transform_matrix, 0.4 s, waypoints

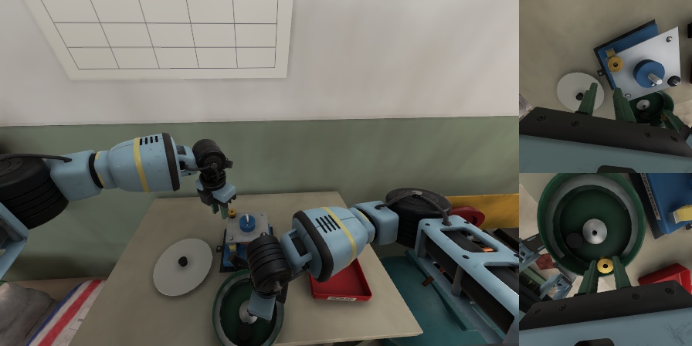R 272 -28 99, 1 -1 -100, 94 -34 2, 25. L 488 105 193, 1 0 -100, -59 -81 -1, 30. Base. Camera 117 -4 625, 80 -4 -60, -4 -100 0
right matrix: 0.339 0.941 0.013 0.272 0.941 -0.339 -0.010 -0.028 -0.005 0.016 -1.000 0.099; gripper: 0.025
left matrix: 0.811 -0.585 0.011 0.488 -0.585 -0.811 0.003 0.105 0.007 -0.009 -1.000 0.193; gripper: 0.030
base: 0.000 0.000 0.000

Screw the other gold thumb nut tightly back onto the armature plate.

right matrix: 0.404 0.915 0.007 0.360 0.915 -0.404 -0.011 -0.028 -0.007 0.011 -1.000 0.163; gripper: 0.000
left matrix: 0.984 -0.178 0.004 0.406 -0.178 -0.984 0.003 0.193 0.003 -0.003 -1.000 0.198
